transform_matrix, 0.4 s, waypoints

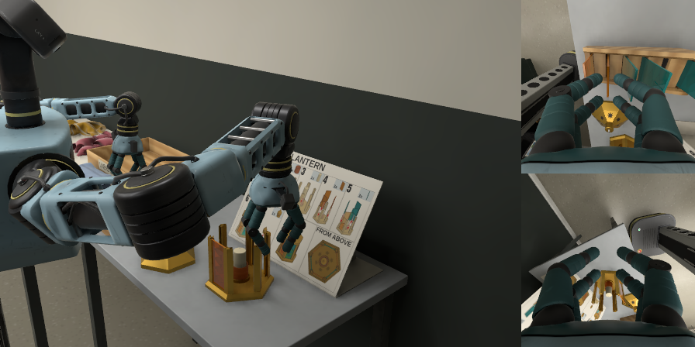R 427 -291 271, 0 0 -100, -98 18 0, 22, tips 18 -19 131, 19 20 131, -19 19 131, -19 -19 131. L 295 408 167, -10 -3 -99, 96 26 -11, 14, tips 19 15 131, 19 -15 131, -19 -15 131, -19 15 131. Base. Camera 61 -1004 704, 40 84 -35, 90 -43 1
right matrix: -0.184 -0.983 0.003 0.427 -0.983 0.184 -0.002 -0.291 0.001 -0.003 -1.000 0.271; gripper: 0.022; thumb: 0.018 -0.019 0.131; index: 0.019 0.020 0.131; middle: -0.019 0.019 0.131; ring: -0.019 -0.019 0.131
left matrix: -0.260 0.960 -0.105 0.295 0.966 0.259 -0.027 0.408 0.002 -0.108 -0.994 0.167; gripper: 0.014; thumb: 0.019 0.015 0.131; index: 0.019 -0.015 0.131; middle: -0.019 -0.015 0.131; ring: -0.019 0.015 0.131
base: 0.000 0.000 0.000

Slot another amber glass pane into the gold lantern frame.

right thumb: 0.018 -0.020 0.131; ring: -0.019 -0.020 0.131
left matrix: -0.260 0.960 -0.101 0.292 0.965 0.258 -0.033 0.407 -0.005 -0.107 -0.994 0.140; thumb: 0.019 0.014 0.131
